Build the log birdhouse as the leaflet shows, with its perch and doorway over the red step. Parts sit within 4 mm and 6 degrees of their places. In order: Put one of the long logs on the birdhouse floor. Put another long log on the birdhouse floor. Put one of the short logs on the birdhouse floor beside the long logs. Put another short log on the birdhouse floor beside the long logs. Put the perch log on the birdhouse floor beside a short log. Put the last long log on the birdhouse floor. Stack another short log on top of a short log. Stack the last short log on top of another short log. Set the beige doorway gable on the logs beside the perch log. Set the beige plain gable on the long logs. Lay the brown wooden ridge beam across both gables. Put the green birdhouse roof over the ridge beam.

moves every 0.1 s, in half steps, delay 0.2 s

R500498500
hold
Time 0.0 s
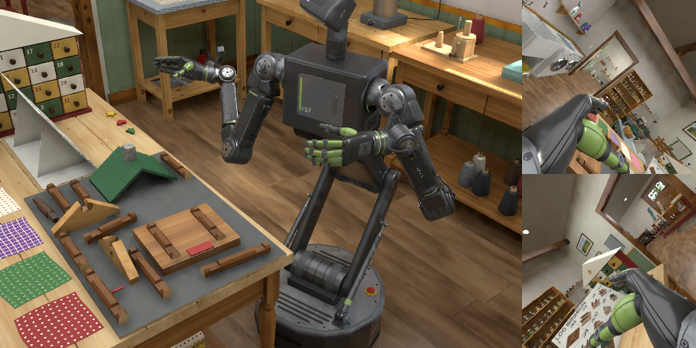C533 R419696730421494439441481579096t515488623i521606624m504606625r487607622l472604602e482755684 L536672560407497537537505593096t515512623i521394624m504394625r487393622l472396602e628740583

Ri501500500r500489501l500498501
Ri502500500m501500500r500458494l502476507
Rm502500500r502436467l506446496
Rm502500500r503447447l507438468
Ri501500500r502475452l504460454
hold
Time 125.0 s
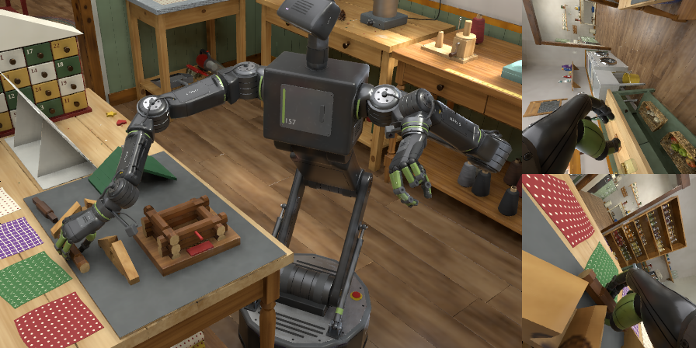C533 R376756550461590518427481435025t515527625i524566626m506567626r490540566l479539560e423692630 L591685514541571443581500559035t515478624i524428626m506428625r490460566l479461559e651691572

Rt501516495i498492497m500494497r500501498l500500498
Rt503526491i498488495m500491495r500500497
R500494502t503528490i498487495m500489495l501500497
R502480502m500489495r500500497l501501497
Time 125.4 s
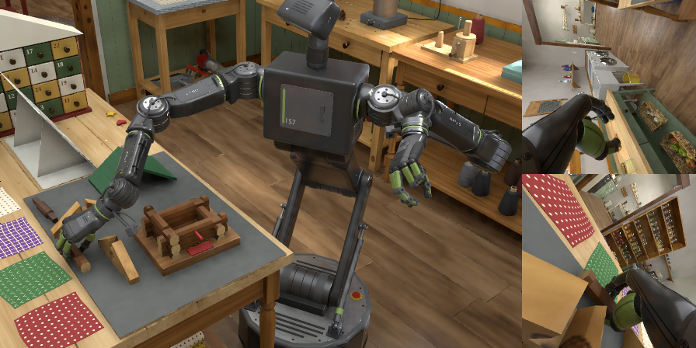C533 R376756550461590518427481435022t515527624i524564626m506564625r490540565l479539559e423692630 L591685514541571443581500559035t515478624i524428626m506428625r490460566l479461559e651691572

R502464502i498486496r500500497
R504452503r500500497l500500498e495470507
R506442503r500500497l500500498
R515434507
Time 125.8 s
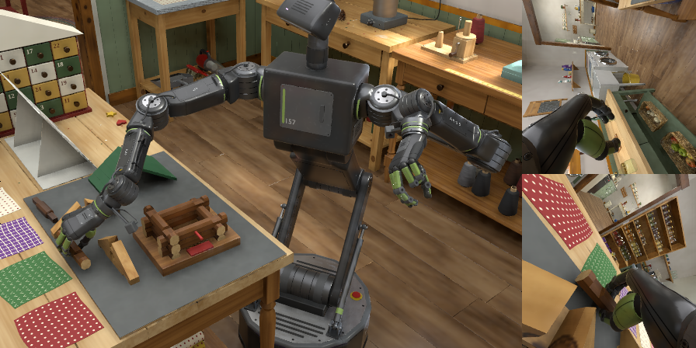C533 R376751550461590518427481435021t515528624i524564625m507564625r490540561l479540556e422688631 L591685514541571443581500559035t515478624i524428626m506428625r490460566l479461559e651690572

R529432509r500501497l500501498
R546432514500502500500
R566438520
R579448524r499501498l500501498
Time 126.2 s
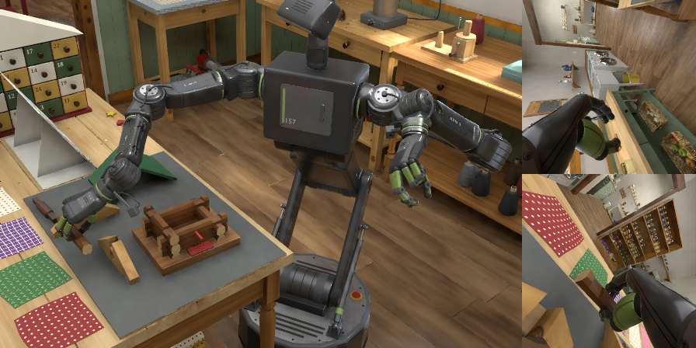C533 R381737551460590518427481435021t515528624i524564625m507564625r490541558l479540553e419681635 L591685514541571443581500559035t515478624i524428626m506428625r490460566l479461559e651690572

R591458526500502498500e496476513
R595468527e502476500
R597476527502502500500t504527491r500502499l500501499 Le495506495
R600484530502502500500
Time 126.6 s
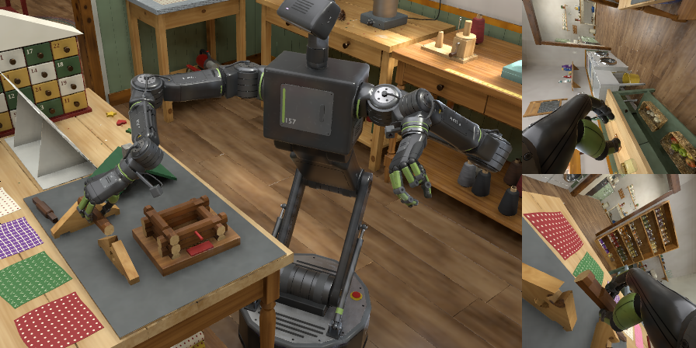C533 R398727556461590517426480436021t515528624i524564625m507564625r490542556l478541551e418676639 L591685514541571443581500559035t515478624i524428626m506428625r490460566l479461559e651691572

R603484528500504498500
R600492530
R598494530
R595498527502502500500e521486461
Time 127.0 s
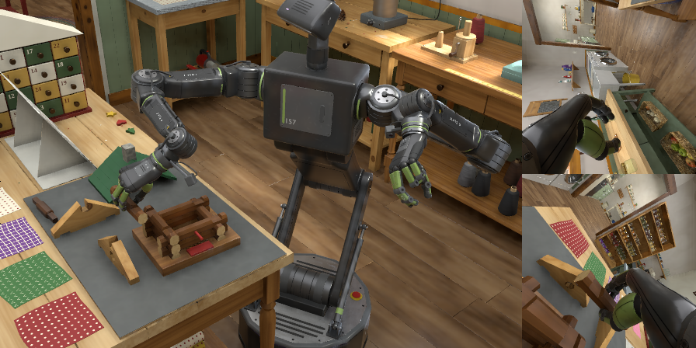C533 R420723563461590518425480437021t515529624i524564626m507564625r490543556l478542551e420674636 L591685514541571443581500559035t515478624i524428626m506428625r490460566l479461559e651691571

R591500526e530464455
R583500523502502498500e534456455
R577502522500502498500e536458458
R570504520e540458458
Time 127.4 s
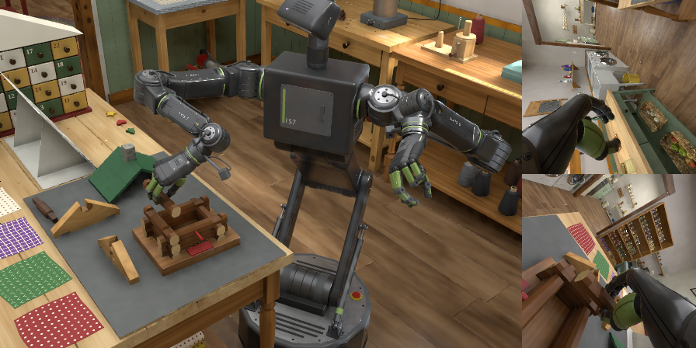C533 R440723569461590519425480437021t515529624i524564626m507564625r490543556l478542551e425668627 L591685514541571443581500559035t515478624i524428626m506428625r490460566l479461559e651691571

R564506519500502498500e543458461
R558506518e545462463
R550508517502502500500e540472467
R540510515e538478470
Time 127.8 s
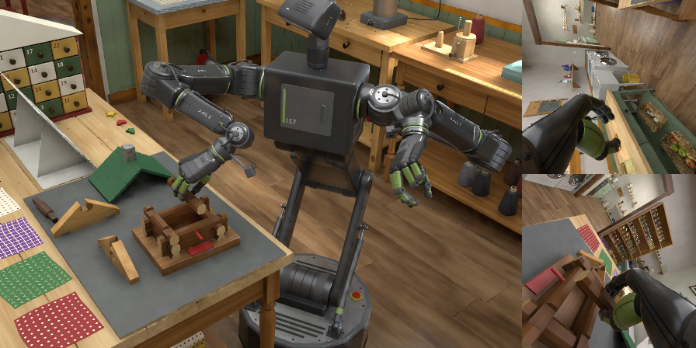C533 R455724573461590519424481438021t515529624i524564626m507564625r490543556l478542551e434659619 L591685514541571443581500559035t515478624i524428626m506428625r490460566l479461559e651691571

R534512512e533480475
R523514508e528486481
R513516506e517496487
R505510505e507498493
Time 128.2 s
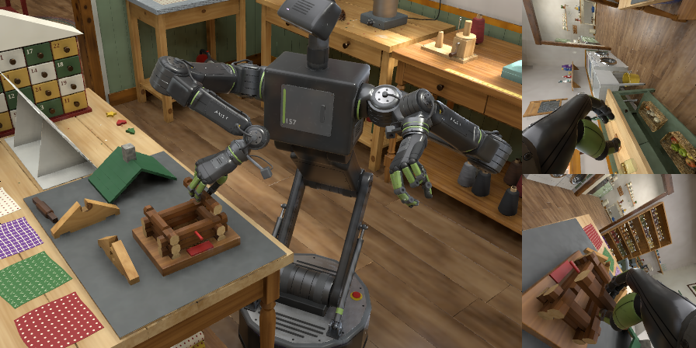C533 R464727576461590520424481439021t515529624i524564626m507564625r490543556l478542551e441655613 L591685514541571443581500559035t515478624i524428626m506428625r490460566l479461559e650691571

Re505498497
hold
hold
hold
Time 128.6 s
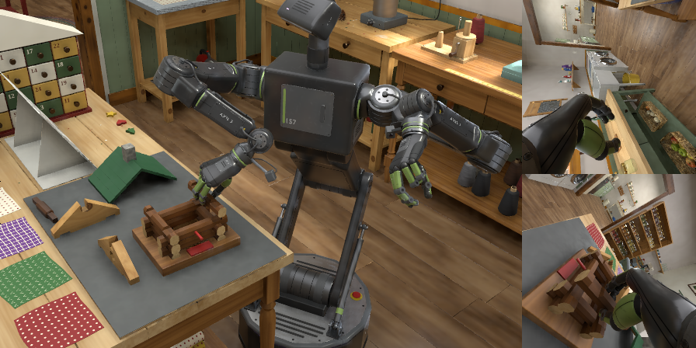C533 R465729576461590520423481439021t515529624i524564626m507564625r490543556l478542551e443654612 L591685514541571443581500559035t515478624i524428626m506428625r490460566l479461559e650691571

hold
hold
R496500501
hold
R497498504
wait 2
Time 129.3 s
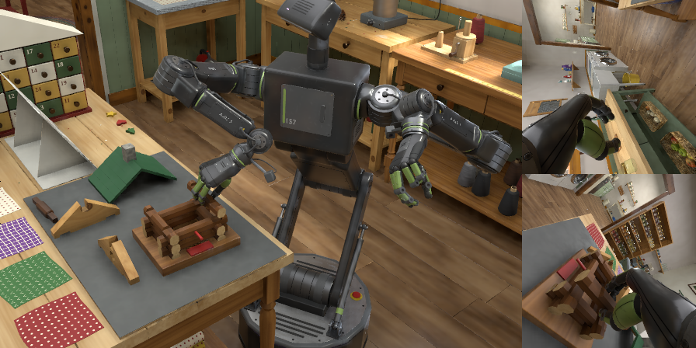C533 R464729576461590520423481439021t515529624i524564626m507564625r490543556l478542551e442654613 L591685514541571443581500559035t515478624i524428626m506428625r490460566l479461559e650691571

R499506504501504496500e500498500
R497512506501506492500e500496502
R497514506502504490500e499494504
R497514504504504490500e497498504
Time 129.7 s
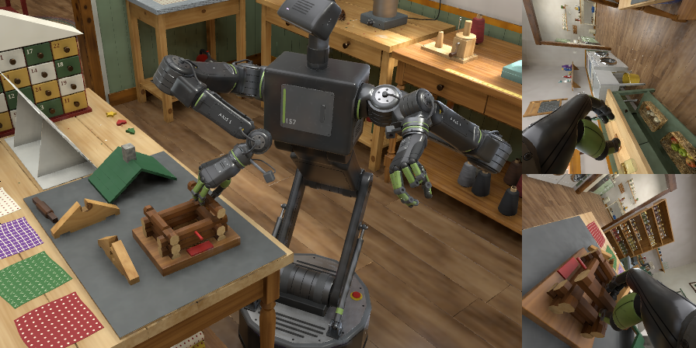C533 R464731577464591522421483440021t515529624i524564626m507564625r490543556l478542551e442654613 L591685514541571443581500559035t515478624i524428626m506428625r490460566l479461559e651691571

R497518504e503506496
R499522504e501514492
R500520502e501512492
R500512502
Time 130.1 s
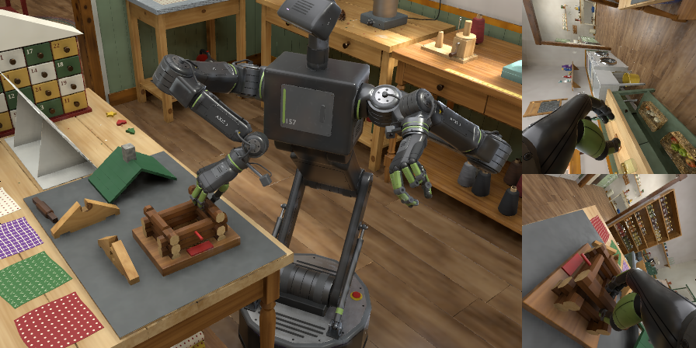C533 R464735577468592524420488441021t515529624i524564626m507564625r490543556l478542551e442655613 L591685514541571443581500559035t515478624i524428626m506428625r490460566l479461559e650691571

R500508502
R500506502
Rt504527489m498489496
hold
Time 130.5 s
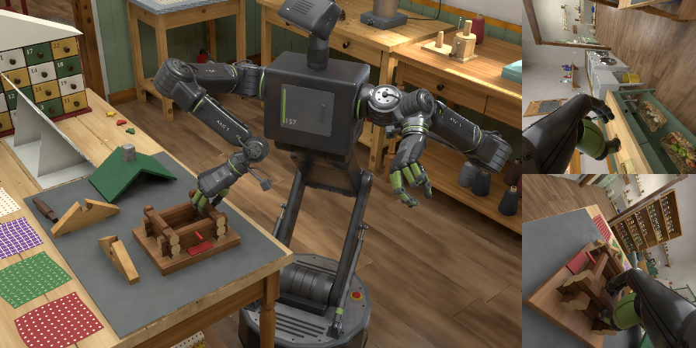C533 R464738577468592524420488441021t515529624i524564626m507564625r490543556l478542551e443656612 L591685514541571443581500559035t515478624i524428626m506428625r490460566l479461559e650691571

hold
hold
hold
Rt502514496i499493498m500495498
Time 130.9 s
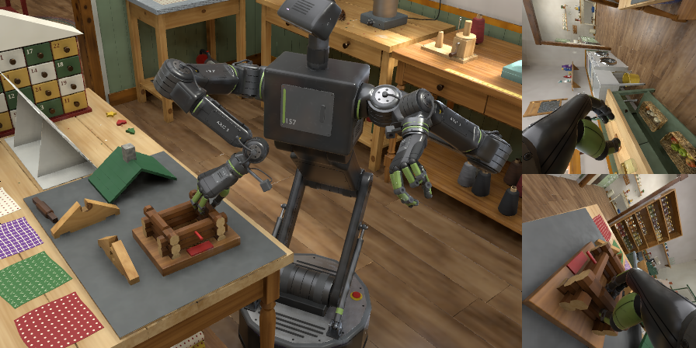C533 R464738577468592524420488441021t515529624i524564626m505565625r490543556l478542551e443656612 L591685514541571443581500559035t515478624i524428626m506428625r490460566l479461559e650691571

Rt500500501i500499500m500499500
Rt500498500i500502500m500502500
Rt500496500i500504500m500504500
Rt500493499i500510500m500509500r500499502l500499501
Rt500493500m501508500r500496504l501497503
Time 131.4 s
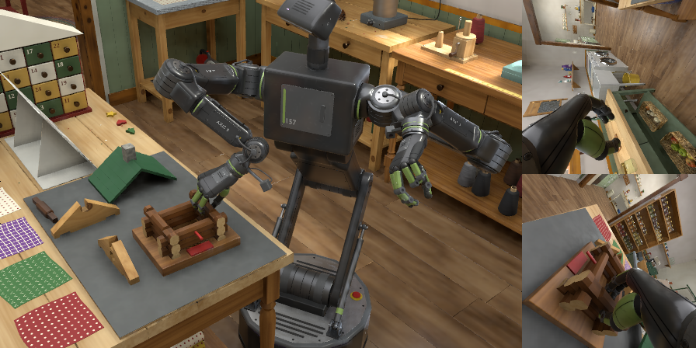C533 R464738577468592524420488441026t515526624i524566626m505567625r490543556l478542551e443656612 L591685514541571443581500559035t515478624i524428626m506428625r490460566l479461559e650691571

Rt500496500i500505500m501504500r500499505l500499504
Rm501501500r500499504l501498504
R497490504r500500506l501499506
R497474504
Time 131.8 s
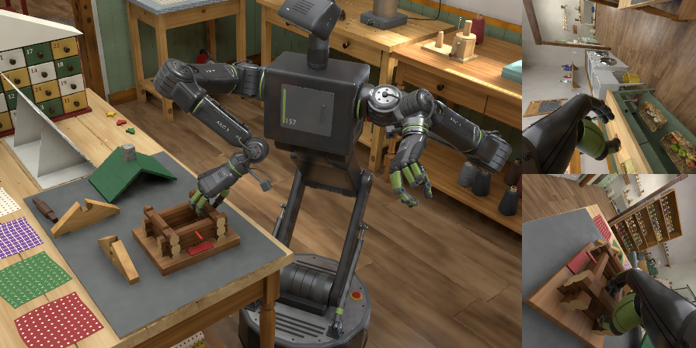C533 R464738577468592524420488441039t515520624i524574626m506573625r490541560l478540555e443656612 L591685514541571443581500559035t515478624i524428626m506428625r490460566l479461559e650691571

R492460499r500500504
R483454495502500500500r500500502
R468456488504500501500
R449462479506500501500
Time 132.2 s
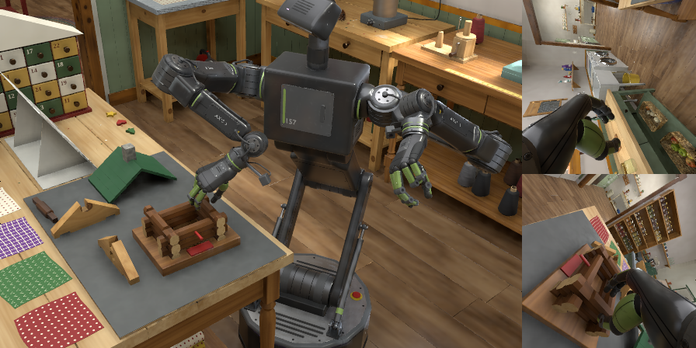C533 R463731576468592525420488441039t515520624i524574626m506573625r490541565l479539559e441652615 L591685514541571443581500559035t515478624i524428626m506428625r490460566l479461559e650691571

R432474470510500502500e486488522
R419484463511500504500
R412494460511500504500
R410500460512500502500
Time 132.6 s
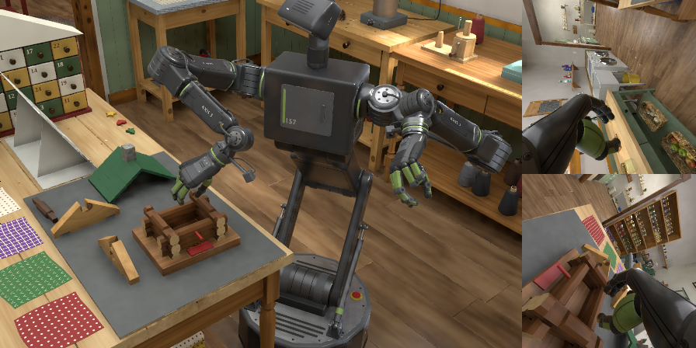C533 R449725569467589531420491441039t515520624i524574626m506573625r490540566l479539559e437650620 L591685514541571443581500559035t515478624i524428626m506428625r490460566l479461559e650691571

R409506462511500504500
R415508463510500504500
R421510466510500504500e494534489
R426512469510500504500e497538485
